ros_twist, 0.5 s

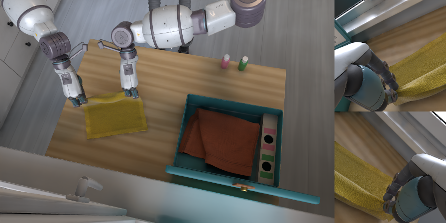R 742 -369 865, 0 0 -100, 99 16 0, 0, tips 24 53 151, 31 71 154, 6 64 151. L 712 -156 870, 0 0 -100, -99 -16 0, 0, tips 24 -52 151, 33 -70 154, 6 -66 152. Camera 1217 38 1873, -37 -4 -93, 0 100 -4

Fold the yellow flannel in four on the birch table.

right_twist: {linear: {x: 0.093, y: 0.031, z: -0.007}, angular: {x: 0.00, y: 0.00, z: -0.02}}
right_gripper: {position: 0.000}
right_thumb: {thumb_x: 0.000, thumb_y: 0.002, thumb_z: 0.000}
right_index: {index_x: 0.000, index_y: 0.000, index_z: 0.000}
right_middle: {middle_x: 0.000, middle_y: 0.000, middle_z: 0.000}
left_twist: {linear: {x: 0.098, y: 0.032, z: -0.008}, angular: {x: 0.00, y: -0.01, z: -0.03}}
left_gripper: {position: 0.000}
left_thumb: {thumb_x: 0.000, thumb_y: 0.000, thumb_z: 0.000}
left_index: {index_x: 0.000, index_y: 0.000, index_z: 0.000}
left_middle: {middle_x: 0.000, middle_y: 0.000, middle_z: 0.000}
